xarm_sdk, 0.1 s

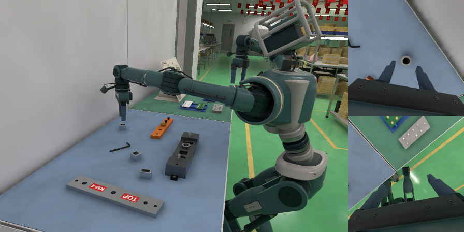R 317 -178 227, 0 0 -100, 0 -100 0, 110. L 607 397 71, 0 0 -100, 87 -49 -1, 54. Base. Camera -264 1072 458, 60 -73 -33, -76 -65 5
right.set_servo_cartesian([316.7, -178.4, 227.0, -180.0, 0.0, 0.0])
right.set_gripper_position(850)
left.set_servo_cartesian([606.9, 397.2, 71.2, -179.6, -0.1, 60.6])
left.set_gripper_position(419)
base.move(0.0, 0.0, 0.0)

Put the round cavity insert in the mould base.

left.set_servo_cartesian([607.1, 397.1, 51.0, -179.7, -0.1, 60.6])
base.move(0.1, -0.1, 0.0)
